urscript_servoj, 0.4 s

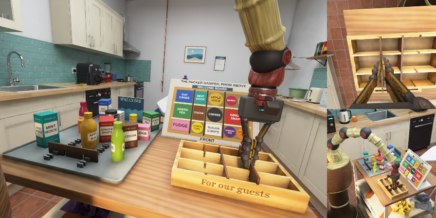R joints 48 46 24 69 -1 42 -48, 492 -517 64, -1 0 -100, -1 100 0, 4. Torso joints 361. Base. Camera 39 -360 288, 95 22 -22, 24 -97 7
servoj([0.8395, 0.7964, 0.4206, 1.2000, -0.0109, 0.7247, -0.8427])
rq_move(248)
set_torso([0.361])
set_base([0.000, 0.000, 0.0000])

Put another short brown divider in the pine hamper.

servoj([0.8381, 0.8112, 0.4256, 1.1933, -0.0126, 0.7080, -0.8412])
rq_move(255)
set_base([0.000, 0.000, -0.0002])
